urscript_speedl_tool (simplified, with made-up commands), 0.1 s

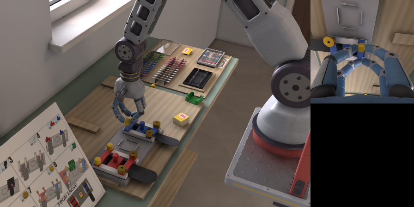R -35 813 1120, 0 100 0, -96 0 28, 13, tips 19 -16 145, 18 13 145, -18 6 143, -18 -7 143. Camera 899, 4 56 83, 100 -6 0

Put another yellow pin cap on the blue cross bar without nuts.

speedl(in_tool([0.002, 0.000, 0.000, -0.02, 0.02, -0.02]), a=5)
rq_move(255)
set_thumb([0.000, 0.000, 0.000])
set_index([0.000, 0.000, 0.000])
set_middle([0.000, 0.000, 0.000])
set_ring([0.000, 0.000, 0.000])
